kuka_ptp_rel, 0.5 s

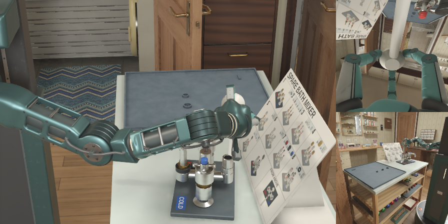R joints -71 64 52 56 -73 -133, 55 650 273, -97 18 -17, -23 -91 34, 55, tips 0 -35 151, 31 18 152, -32 18 151. Torso joints 556. Base. Camera 1314 412 956, -87 5 -48, 6 100 -1

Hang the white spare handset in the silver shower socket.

PTP_REL {A1 0.61, A2 -2.46, A3 -0.14, A4 4.43, A5 1.43, A6 -0.74}
GRIP(40.3)
SET_middle({middle_x -0.9, middle_y -0.1, middle_z 0.4})
